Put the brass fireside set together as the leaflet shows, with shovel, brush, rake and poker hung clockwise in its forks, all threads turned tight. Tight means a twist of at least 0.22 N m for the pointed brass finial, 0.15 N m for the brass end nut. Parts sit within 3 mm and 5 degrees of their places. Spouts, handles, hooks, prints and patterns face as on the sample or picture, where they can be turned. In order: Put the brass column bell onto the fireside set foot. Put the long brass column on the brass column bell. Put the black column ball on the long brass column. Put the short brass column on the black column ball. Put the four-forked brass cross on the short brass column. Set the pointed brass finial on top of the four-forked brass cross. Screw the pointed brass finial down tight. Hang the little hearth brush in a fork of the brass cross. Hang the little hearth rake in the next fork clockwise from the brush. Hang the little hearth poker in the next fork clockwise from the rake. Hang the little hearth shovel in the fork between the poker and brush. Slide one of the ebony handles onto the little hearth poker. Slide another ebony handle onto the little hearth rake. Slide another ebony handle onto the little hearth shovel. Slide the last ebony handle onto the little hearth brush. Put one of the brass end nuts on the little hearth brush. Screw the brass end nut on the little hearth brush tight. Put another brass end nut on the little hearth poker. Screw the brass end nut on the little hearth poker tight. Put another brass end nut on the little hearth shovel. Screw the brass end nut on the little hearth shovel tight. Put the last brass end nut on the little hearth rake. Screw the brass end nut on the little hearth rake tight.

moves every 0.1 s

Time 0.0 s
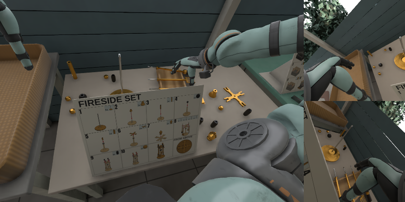C551 R540590351500600500439500579081t513490603i518589604m503590605e600505293 L443545312500600500561500421081t513510603i518411604m503410605e404516243 E461544

R500500499 L500501498
R499495505500501500500t500506501i500494501m500494500 L492503492501502497500
R497486514500502500500t500511501i500489501m500488500 L478507483503505493500
R497482527499507501500t500511501i500488501m500488500 L466511474505507490500
R501484539497513502500t500512500i500489500m500488500 L459514468506508488500e456540451
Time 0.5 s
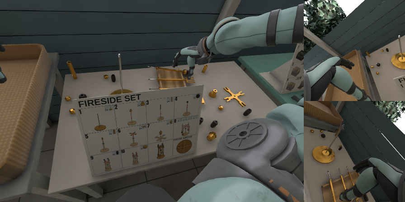C551 R540584360499600498445501583064t513500605i518577606m503578605e599506295 L433549305512599505555498416081t513510603i518411604m503410605e392523234 E461544

R510492546497517503500t500503500i500501500m500499500 L457515466506508487500e460545443
R520502548497517504500t500512500i500493500m500496500 L457515465506507487500e469543439
R527510544498517504500t500503500i500498500m500497500 L458515465506506488500e479538438
R532517539499517503500t500504500m500495500 L458515465506505488500
R533520531499515503500m500498500 L458515464506503488500
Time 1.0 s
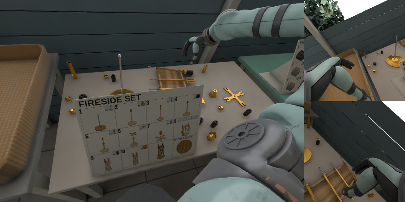C551 R552588384490599494473504596051t513509605i518572606m503572605e600516306 L410556287536592514544497410081t513510603i518411604m503410605e377546201 E461544

R530520522499511502500t501516498i500490499m500495499 L459516463506502489500
R521514513500507501500t500501500i500499500m500498500 L459515463506501490500e507517442
R510507505t500505500i500496500m500496500 L460515463505500491500
R503502500t499493500i500502500m500500501 L460516463505499491500
Rt500495500 L461516462505498491500e515512458
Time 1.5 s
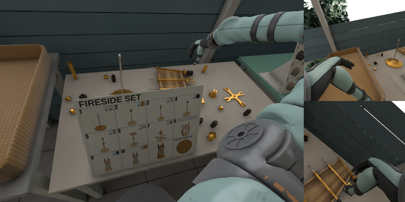C551 R559593389488599494481504598043t513513604i518568606m504568606e600519309 L388564268552582524543500410081t513510603i518411604m503410605e381554169 E461544

Rm500501500 L462515461504498493500e515516465
L462515461503498494500
L467514466502498496500
L475511474
L485507484
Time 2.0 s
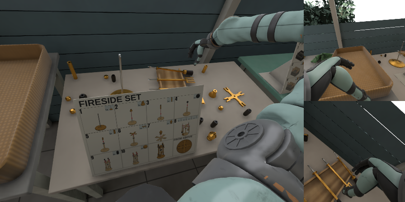C551 R559593389488599494481504598046t513510605i518569605m504569605e600519309 L371569251557577530546501411081t513510603i518411604m503410605e388562156 E461544

L494504493
hold
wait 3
L501501499
R501501499 L501502499
hold
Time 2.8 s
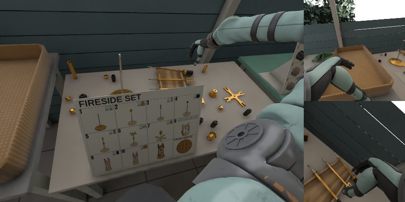C551 R559593389488599494481504598046t513510605i518569605m504569605e600519309 L370570250557577530546500411081t513510603i518411604m503410605e388562155 E461544

L501501499
hold
hold
R501500499 L501499499
R501494498e501494498 L501494498e501490498
R501485498e503488498 L501485498501500500500e502479497
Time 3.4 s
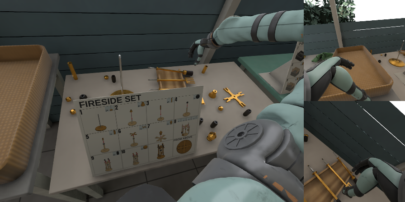C551 R558592389488599494481504598046t513510605i518569605m504569605e600520309 L370569251557577530546500411081t513510603i518411604m503410605e388562155 E461544

R501478498501500501500e505484498 L502478498e502470497
R501474498e505483498 L502474498e502467498
R501477499e505485499 L501477499e501471499
R500481500e505487500 L500481500e501475500
R500483500e505488500 L500482500e501477500
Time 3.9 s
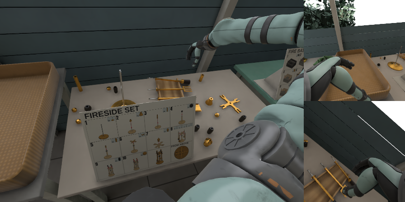C548 R553592395487599495480503598046t513510605i518569605m504569605e598524314 L366569255557576530546501411081t513510603i518411604m503410605e385560159 E461544

R500483500e504488500 L500483499e501478500
R501483500e504489501 L500484499e501479501
R500487499499500499500e504491502 L500487500e501481501
R500494499e503495502 L500494500499500500500e501486501
L500501500
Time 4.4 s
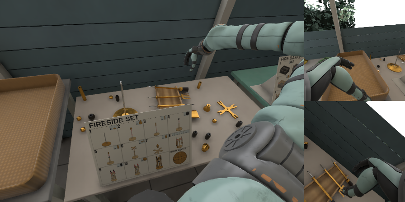C547 R550596399488599494480504598046t513510605i518569605m504569605e597530319 L363574259557577530546500411081t513510603i518411604m503410605e382560163 E461544

hold
hold
L500499499
hold
R507506502501502501500
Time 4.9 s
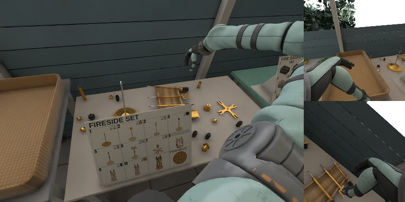C547 R551596399488599494481504598046t513510605i518569605m504569605e597530319 L363573259557577530546500411081t513510603i518411604m503410605e383560163 E461544

R518516507502505502500
R528526509502508503500
R534532508502511504500
R537534505502512505500
R537535503503512505500
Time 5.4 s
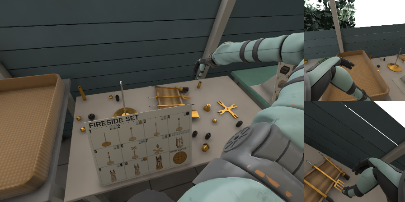C547 R567612403480598500498500600047t513510605i518569605m504569605e598534319 L363573259557577530546500411081t513510603i518411604m503410605e382560163 E461544

R537535501503512505500
R537536499502512506500
R537537497501513507500
R536537495501513507500
R535537495502512507500
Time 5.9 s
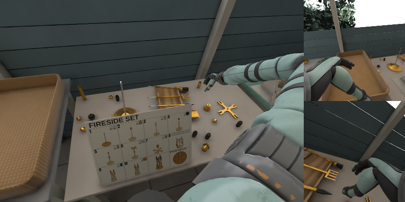C547 R586632402469595509522498598047t513510605i518569605m504569605e600543320 L363573259557577530546500411081t513510603i518411604m503410605e382560163 E461544

R535537493501512508500e517540487
R536537491501511508500
R537536489501509506500
R532533489501506504500
R525528491
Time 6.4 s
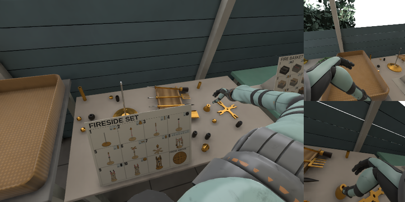C547 R603651397460590516537500593047t513510605i518569605m504569605e608570309 L363574259557577530546500411081t513510603i518411604m503410605e382560163 E461544

R514521494
R504513497
R499507500
hold
hold
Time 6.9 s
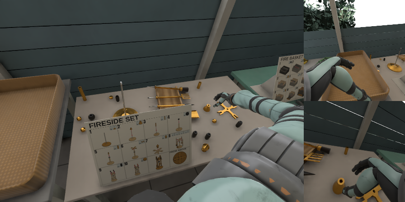C547 R605656396461590516537500593047t513510605i518569605m504569605e607579306 L363574259557577530546500411081t513510603i518411604m503410605e382560163 E461544

R499502500t500501500m500499500
R496509501t500506500i500495500m500495500
R492516503
R491519504i500495500m500495500
R491521504i500498500m500499500
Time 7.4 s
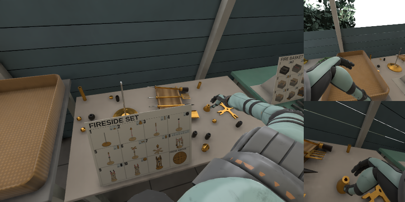C547 R603661398461590516537500593037t513515605i518564605m504564605e603584308 L363574259557577530546500411081t513510603i518411604m503410605e382560163 E461544

R492520503t500509498i500494499m500497499
R493516502t500501500i500498500m500499500
R496510501t500508499i500494499m500496499
R499504501t500497500i500502500m500500501
R500501500t500497500
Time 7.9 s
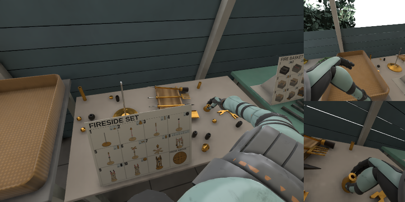C547 R599668399461590516537500593028t513520604i518560605m504561605e598591309 L363574259557577530546500411081t513510603i518411604m503410605e382560163 E461544

Rt500500501i500499501m500498501
Rt500503501m500494500
R501501500499500500500i500495500
Rt500505500i500494500m500494500
R500501500500500500500t500505500i500494500m500494500
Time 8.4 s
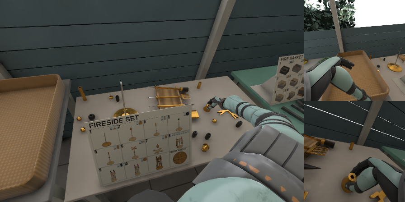C547 R600668399461591515537501593021t513522605i518556606m504556606e598590310 L363574259557577530546500411081t513510603i518411604m503410605e382560163 E461544

Rt500502500i500494500m500499500
R500501499t500505499i500497499m500498499
Rt501513496i500494497m500496497
Rt501519494i499490496m500493497
Rt501514495i499492497m500494498
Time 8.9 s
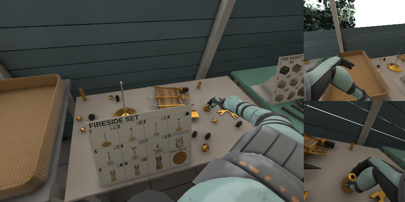C547 R599668399461591515537500593018t513524604i518554605m503555605e598590310 L363574259557577530546500411081t513510603i518411604m503410605e382560163 E461544

Rt501514496i499491498m500493498
hold
Rt500514496
hold
hold
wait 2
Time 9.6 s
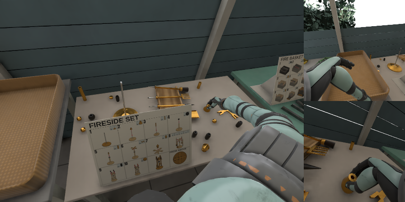C547 R599668399461591516537500593018t513523604i517553605m503554605e598590310 L363574259557577530546500411081t513510603i518411604m503410605e382560163 E461544

R501501501
hold
hold
hold
R499486500
R496471500500499500500
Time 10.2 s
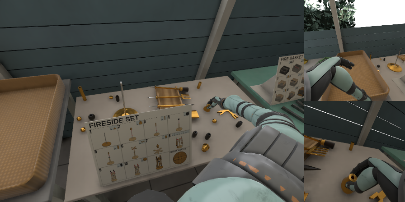C547 R599665399461591516537500593017t513523604i517553605m503554605e600588309 L363574259557577530546500411081t513510603i518411604m503410605e382560163 E461544

R485464498500495500500t501517495i500491497m501494498e521452504
R472462496500491500500t501519494i500490496m501493498
R462466494500486501500t501521493i500489496m501492497
R455470495500482501500
R451475496500481501500t502520493
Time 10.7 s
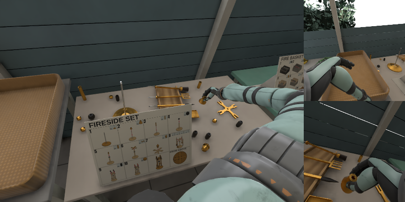C547 R587648397459591509522500598017t512524604i518552605m504554606e607566311 L363573259557577530546500411081t513510603i518411604m503410605e383560163 E461544

R449477497500481501500
R449477498500482501500
R449477498500482501500
R449476499500483501500e491493512
R449475500500484501500
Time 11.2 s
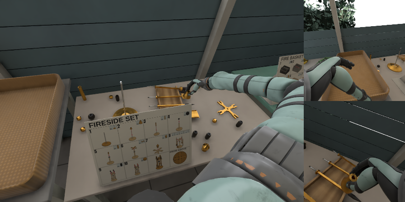C547 R557635396458590494486500599016t512524604i518552605m504555606e604562316 L363573259557577530546500411081t513510603i518411604m503410605e382560163 E461544

R450474501500484501500
R451473502500485501500
R453472502500486500500
R455471502501488500500t503520493
R462473503501493501500
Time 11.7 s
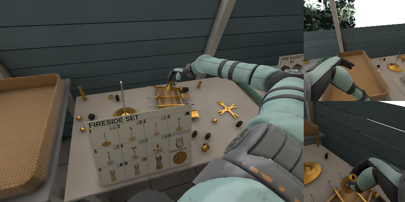C547 R530620397461590483460500592016t512524604i518552605m504555606e596562324 L363573259557577530546500411081t513510603i518411604m503410605e382560163 E461544

R472477502500497501500
R485486501
hold
hold
hold
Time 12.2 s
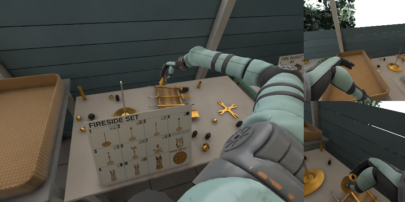C547 R522614398461590482458500591016t512524604i518552605m504555606e593561327 L363573259557577530546500411081t513510603i518411604m503410605e383560163 E461544

B500499501
R500500499 B498491511
B496477528
Rt504520493 B494462544
B493454553
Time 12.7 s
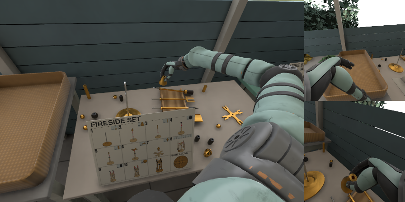C547 R523613398461590482458500591016t513524604i518552605m504555606e595561328 L364574259557576530546500411081t513510603i518411604m503410605e385560164 E461544

B493453554
B494460547
B495473532
hold
hold
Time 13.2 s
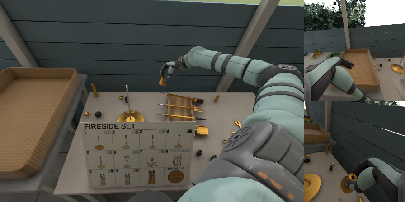C547 R521614397460590481457500591016t514524604i518553605m504554606e591561326 L362573258557577530547500411081t513510603i518411604m503410605e381560162 E461544

hold
hold
hold
hold
hold
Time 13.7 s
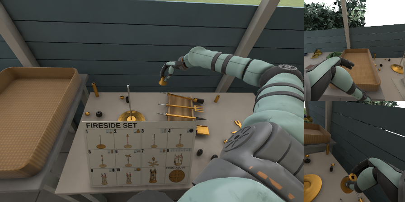C547 R522614397461590482458500591016t514524604i518553605m504554606e593561327 L363573259557577530546500411081t513510603i518411604m503410605e382560163 E461544

Rt501519493i499488496
hold
hold
R492491494500497500500
R481481488500494499500
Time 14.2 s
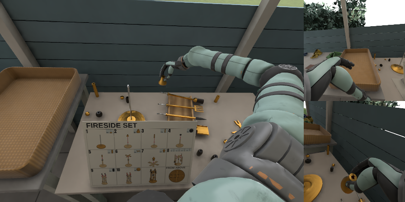C547 R522613397461590481457500590016t514525604i519553605m504554606e593560327 L363573259557577530546500411081t513510603i518411604m503410605e383560163 E461544

R473475483500492499500
R469473480499490499500
R467474478499489499500
R466476478499490500500
R465478477500492501500
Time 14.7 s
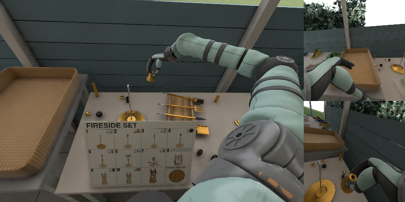C547 R506600387467591475442502582016t514525604i519553605m504554606e588557331 L363573259557577530546500411081t513510603i518411604m503410605e383560163 E461544

R464481476500494501500
R464485474500495501500
R464490474501497501500
R469496477501498501500
R476502482
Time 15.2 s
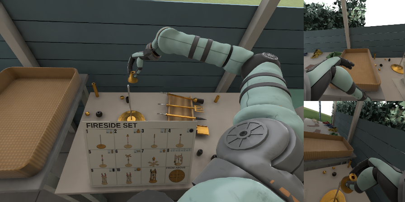C547 R486592374468591472435500576016t514525604i519553605m504554606e580558336 L363573259557577530546500411081t513510603i518411604m503410605e383560163 E461544

R487506490
R497506496
R501504498
hold
hold
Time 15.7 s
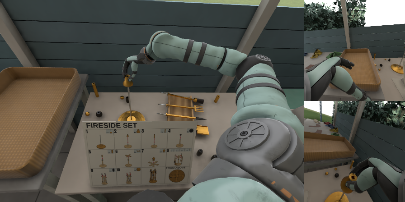C547 R481594371468591472434500576016t514525604i519553605m504554606e578560337 L363573259557577530546500411081t513510603i518411604m503410605e383560163 E461544

hold
hold
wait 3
R501501499502500500500
R500503499504500499500
R500504498506500499500
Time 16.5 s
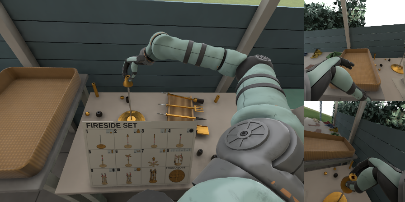C547 R481595371469592476434498575016t514525604i519553605m504554606e579560337 L363573259557577530546500411081t513510603i518411604m503410605e383560163 E461544

R500504498506500500500
R501505498504500500500
R501505499
R501505499
R501505499
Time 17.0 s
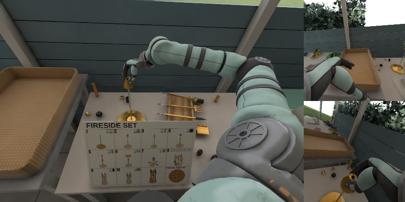C547 R481598371469593480434494575016t514525604i519553605m504554606e579561337 L363573259557577530546500411081t513510603i518411604m503410605e383560163 E461544

R501504499t500519493
hold
hold
hold
Re500492501
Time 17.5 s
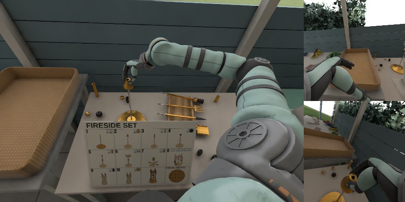C547 R481598371469593480434494575016t513524604i519552605m504554606e579561336 L363573259557577530546500411081t513510603i518411604m503410605e383560163 E461544

Re500480502
Re500472502
Re497472502
Re497474501
Re496476501
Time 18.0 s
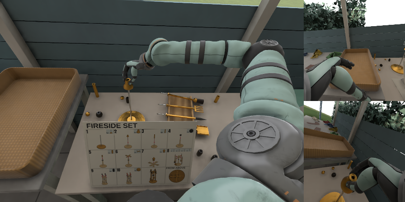C547 R480599371469593480434494575016t513524604i519552605m504554606e578549338 L363574259557577530546500411081t513510603i518411604m503410605e383560163 E461544

Re496478501
Re495479501 Le500499499
Re494481500
hold
hold
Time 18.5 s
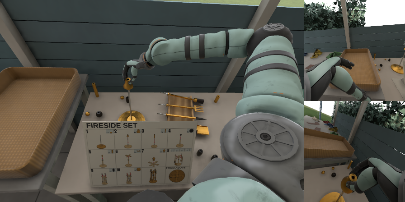C547 R481598371469593480434494575016t513524604i519552605m504554606e576539338 L363573259557577530546500411081t513510603i518411604m503410605e383559163 E461544

R501501499
hold
Rt502519494m501491496
R501508499
R501522499
R500535500
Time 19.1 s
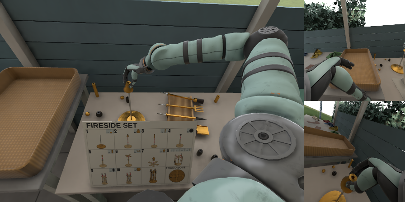C547 R481603371469593480434494575016t513524604i519552605m505554605e576541338 L363573259557577530546500411081t513510603i518411604m503410605e383559163 E461544

R501544500
R501549499
R501549499
R501549499t503520493i498489496
R501549500
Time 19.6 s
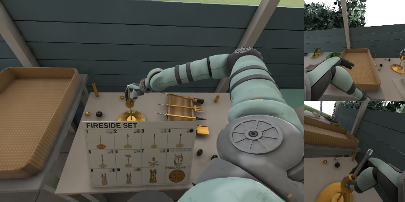C547 R480631371469593480434494575016t514524604i518552605m505554605e571556341 L363573259557577530546500411081t513510603i518411604m503410605e383559163 E461544

R502550500
R502550500
R501547499
R501543500
R501534500
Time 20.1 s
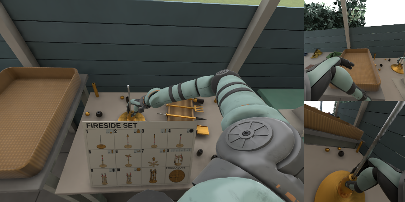C547 R480657371469593480434494575016t515524604i517552605m505554605e565574339 L363573259557577530546500411081t513510603i518411604m503410605e383559163 E461544

R501522500
R501511500t500510497i500494498m500496499
Rt499500500i500499500m500499500
Rt500499500i500501500m500501500
Rt500499500i500502500m500502500
Rt500499500i500502500m500503500
Rt500498500i500503500m500503500
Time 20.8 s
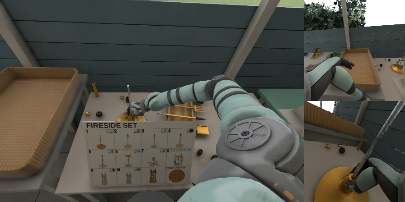C547 R481661371469593480434494575021t515521605i517555605m504556605e563579339 L363573259557577530546500411081t513510603i518411604m503410605e383559163 E461544

Rt499493500i500507500m500506500
Rt499494500
Rt499497500m499504500
Rt499500500i500502500
hold
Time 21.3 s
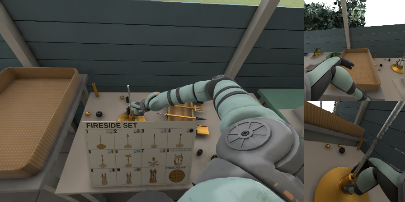C547 R481661371469593480434494575033t513516605i518562605m504562605e563579339 L363573259557577530546500411081t513510603i518411604m503410605e383559163 E461544

hold
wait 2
R505489502t499495500i500505500m500505500
R509477505
R511471505500502500500e512472505
R511469506500504500500t500498500e515475502
